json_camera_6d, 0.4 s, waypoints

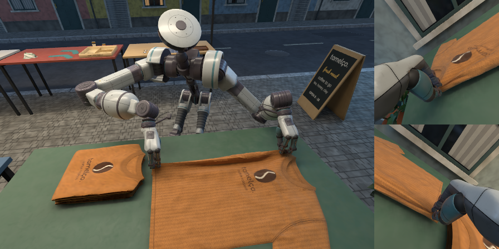R -140 181 822, 4 91 42, 12 41 -90, 0, tips 20 45 154, 30 62 155, 5 63 154. L 468 125 874, 5 91 42, -12 -41 90, 0, tips 21 -41 153, 31 -61 155, 6 -63 154. Base. Camera 690, -2 -80 -60
{"right": {"position": [-0.140, 0.181, 0.822], "rotation": [0.992, -0.087, 0.092, 0.120, 0.413, -0.903], "gripper": 0.000, "thumb": [0.020, 0.045, 0.154], "index": [0.030, 0.062, 0.155], "middle": [0.005, 0.063, 0.154]}, "left": {"position": [0.468, 0.125, 0.874], "rotation": [-0.992, 0.092, -0.085, -0.116, -0.412, 0.904], "gripper": 0.000, "thumb": [0.021, -0.041, 0.153], "index": [0.031, -0.061, 0.155], "middle": [0.006, -0.063, 0.154]}, "base": [0.000, 0.000, 0.000]}

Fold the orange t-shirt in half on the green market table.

{"right": {"position": [-0.143, 0.173, 0.864], "rotation": [0.992, -0.092, 0.088, 0.116, 0.370, -0.922], "gripper": 0.000, "thumb": [0.026, 0.080, 0.139], "index": [0.028, 0.039, 0.144], "middle": [0.006, 0.053, 0.149]}, "left": {"position": [0.464, 0.117, 0.914], "rotation": [-0.993, 0.090, -0.077, -0.105, -0.368, 0.924], "gripper": 0.000, "thumb": [0.025, -0.076, 0.139], "index": [0.028, -0.038, 0.144], "middle": [0.007, -0.052, 0.149]}, "base": [0.000, 0.000, 0.000]}
